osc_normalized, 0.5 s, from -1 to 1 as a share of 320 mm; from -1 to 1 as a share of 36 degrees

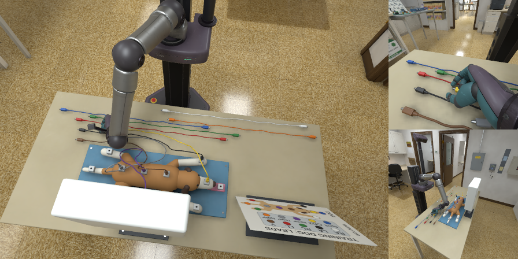R 448 -282 14, 0 -62 -79, -100 0 0, 10, tips 16 30 124, 15 65 125, 6 44 74, -10 40 66, -21 39 59. Base. Camera 920 159 1079, -44 0 -90, -12 99 5

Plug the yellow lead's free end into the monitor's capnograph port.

[-0.003, 0.074, -0.002, 0.000, 0.000, 0.000, 0.73, -0.001, -0.003, 0.001, 0.000, 0.000, 0.000, 0.000, 0.000, 0.000, 0.000, 0.000, 0.000, 0.000, 0.000, 0.000, 0.000, 0.000, 0.000]
